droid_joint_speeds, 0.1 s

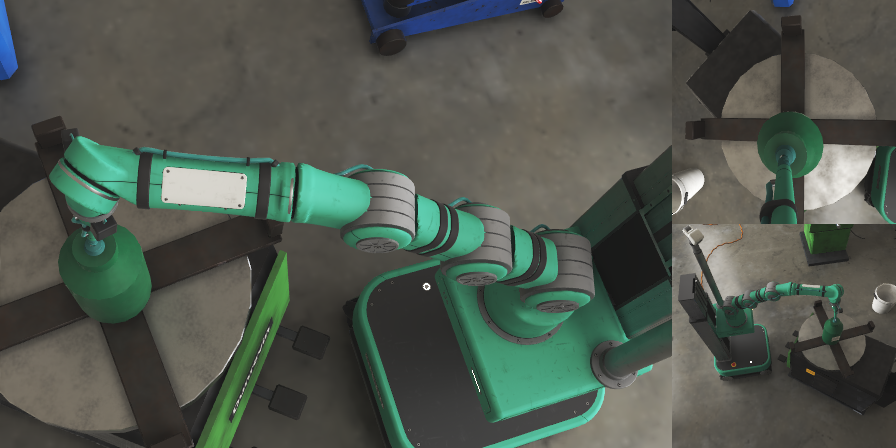R joints 19 57 -11 41 -32 101 -157, 782 -252 914, 16 -7 -99, -95 -29 -13, 0. Torso joints 379. Camera 659 246 2210, -19 -31 -93, -95 30 10

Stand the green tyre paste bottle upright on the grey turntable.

[0.00, 0.05, -0.02, -0.10, -0.04, 0.10, -0.05, 0.00, 0.000]
